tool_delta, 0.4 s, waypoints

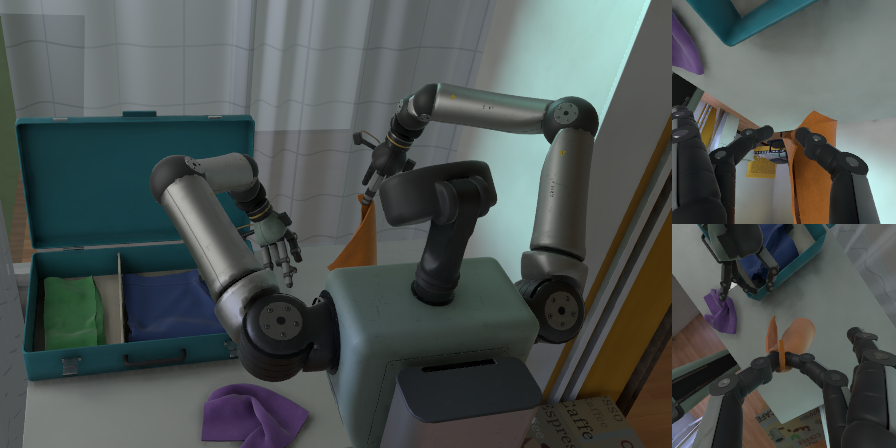R 191 909 1348, -28 96 -6, 27 14 95, 0, tips 0 -11 142, 23 77 145, 0 5 142, -23 89 140. L 41 1089 1306, 59 80 -13, 22 -1 98, 24, tips 0 22 144, 23 -100 132, 0 -20 146, -23 -100 131. Base. Camera 1320, 8 59 80, 99 -13 0

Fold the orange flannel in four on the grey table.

R500500500500500500500t500521488i500501500m500472482r500500500 L492505504502498502502t500501501i500496497m500499501r500497497 B500500500
